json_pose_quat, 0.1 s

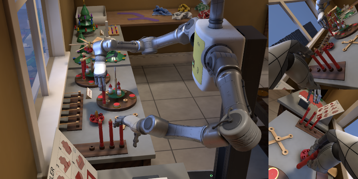R 609 -189 176, 1 1 -100, 8 100 1, 10, tips 16 37 134, 26 64 135, 7 63 135, -11 47 60. L 473 262 173, 27 -32 -91, -58 69 -42, 104, tips 9 10 133, 25 -112 135, 6 -113 135, -11 -113 131. Base. Camera 468 1440 1015, -2 -89 -47, -100 3 -2
{"right": {"position": [0.609, -0.189, 0.176], "rotation": [0.003, 0.041, 0.999, 0.007], "gripper": 0.010, "thumb": [0.016, 0.037, 0.134], "index": [0.026, 0.064, 0.135], "middle": [0.007, 0.063, 0.135], "ring": [-0.011, 0.047, 0.060]}, "left": {"position": [0.473, 0.262, 0.173], "rotation": [0.074, -0.334, 0.918, -0.203], "gripper": 0.104, "thumb": [0.009, 0.010, 0.133], "index": [0.025, -0.112, 0.135], "middle": [0.006, -0.113, 0.135], "ring": [-0.011, -0.113, 0.131]}, "base": [0.000, 0.000, 0.000]}

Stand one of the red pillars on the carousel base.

{"right": {"position": [0.602, -0.242, 0.172], "rotation": [0.001, 0.041, 0.999, 0.008], "gripper": 0.000, "thumb": [0.017, 0.047, 0.131], "index": [0.025, 0.058, 0.134], "middle": [0.007, 0.058, 0.133]}, "left": {"position": [0.473, 0.261, 0.173], "rotation": [0.074, -0.334, 0.918, -0.202]}}
